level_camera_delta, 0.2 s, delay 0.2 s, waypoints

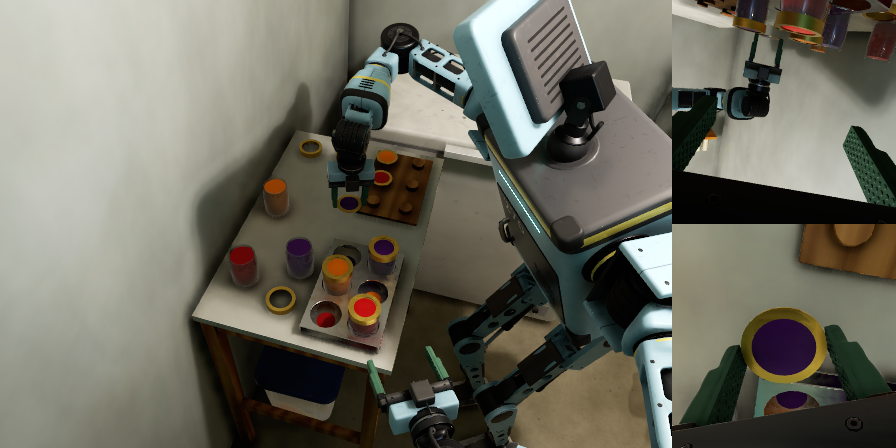R 41 955 939, -1 100 1, 99 1 10, 63. L 123 861 445, -25 20 95, -97 0 -25, 100. Base. Camera 1054, 1 74 67, 100 -1 0

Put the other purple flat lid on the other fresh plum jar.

R430470420500475500499 L500499500 B500500500
